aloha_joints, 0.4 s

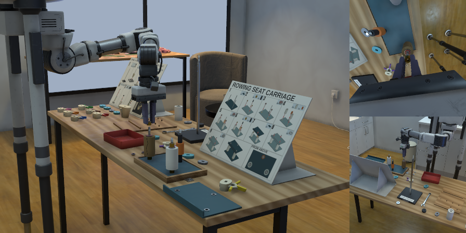R joints -5 100 90 126 82 84 -29, 447 -330 160, 0 0 -100, -100 2 0, 15. Torso joints 595. Base. Camera -299 -1731 539, 51 83 -23, 85 -52 0
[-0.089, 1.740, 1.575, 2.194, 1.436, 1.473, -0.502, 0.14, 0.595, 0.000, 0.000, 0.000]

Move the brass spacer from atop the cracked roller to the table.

[-0.282, 1.755, 1.518, 2.321, 1.401, 1.488, -0.442, 0.08, 0.595, 0.000, 0.000, 0.000]
